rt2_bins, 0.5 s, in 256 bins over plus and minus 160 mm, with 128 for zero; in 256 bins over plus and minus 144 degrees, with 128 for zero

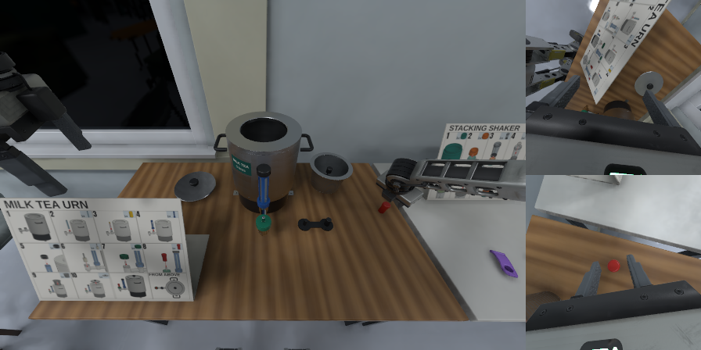R 503 -459 91, 25 -46 -85, -88 -48 0, 46. L 344 331 390, 0 0 -100, 94 35 0, 110. Base. Head 0 45. Camera 121 0 586, 71 1 -71, 1 -100 0

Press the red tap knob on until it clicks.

0 130 126 123 128 128 128 148 128 128 128 128 128 128 0 128 128 128 128 128
